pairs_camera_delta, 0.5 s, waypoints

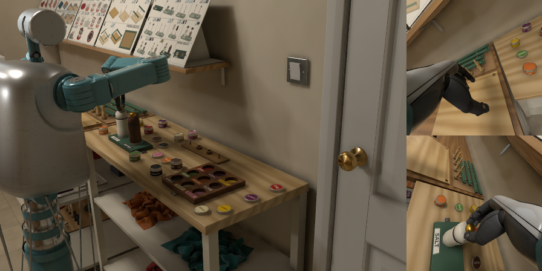R -366 -126 1865, 5 94 34, 6 -34 94, 17, tips 14 24 124, 24 55 126, 7 58 125. L -656 -186 2017, 12 95 29, -54 31 -78, 43, tips 15 -7 125, 15 -86 125, 6 -44 74. Base. Camera 656, -4 -94 -34

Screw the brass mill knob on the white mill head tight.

R: position x=-2 y=+0 z=-1 rotation rx=+1.2 ry=+30.0 rz=+10.9 grip=-15 thumb thumb_x=+4 thumb_y=+24 thumb_z=-7 index index_x=-2 index_y=-11 index_z=-5 middle middle_x=-1 middle_y=-13 middle_z=-6 | L: position x=+0 y=+0 z=+0 rotation rx=+0.0 ry=-0.1 rz=+0.2 grip=+1 thumb thumb_x=+0 thumb_y=+0 thumb_z=+0 index index_x=+0 index_y=+0 index_z=+0 middle middle_x=+0 middle_y=+0 middle_z=+0 | base forward=+0 left=+0 turn_left=+0.0
